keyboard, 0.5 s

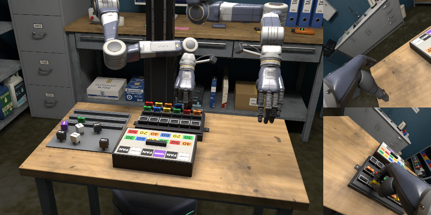R 110 609 1190, 0 100 -4, -16 -4 -99, 2, tips 16 38 123, 24 55 125, 6 55 125, -10 43 57, -22 41 52. L 318 495 935, -1 100 1, 17 0 99, 96, tips 15 12 123, 21 -106 124, 4 -106 125, -13 -107 122, -28 -104 102. Base. Camera 1566, 0 46 89, 100 0 0

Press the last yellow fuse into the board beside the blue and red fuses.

R> a2 f17 w3 x2 little 0 0 -1
